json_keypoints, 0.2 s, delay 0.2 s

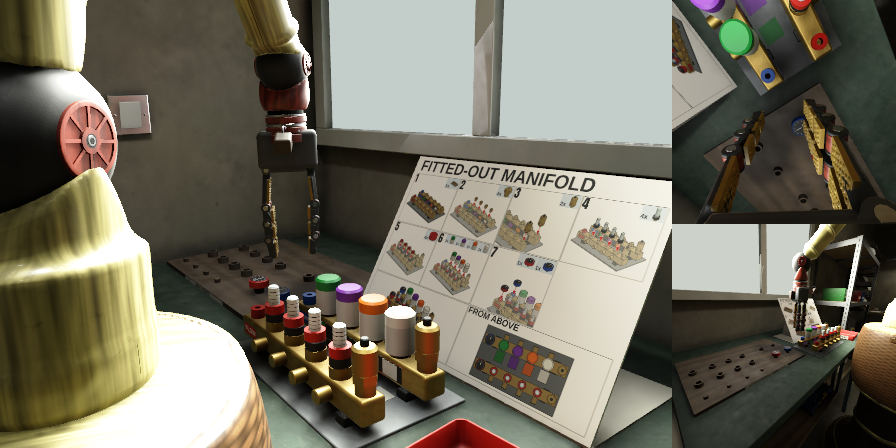R 340 390 990, 0 -1 -100, -95 30 -1, 50. Base. Camera 104 -442 1215, 34 91 -22, 93 -36 -3
{"arm": {"points": [339.7, 391.7, 1109.6, 373.4, 379.6, 989.9, 307.0, 400.4, 989.3]}, "base": [0.0, 0.0, 0.000]}

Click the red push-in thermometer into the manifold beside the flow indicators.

{"arm": {"points": [316.1, 502.4, 1072.6, 349.5, 492.1, 952.6, 283.0, 512.9, 952.5]}, "base": [0.0, -0.1, 0.000]}
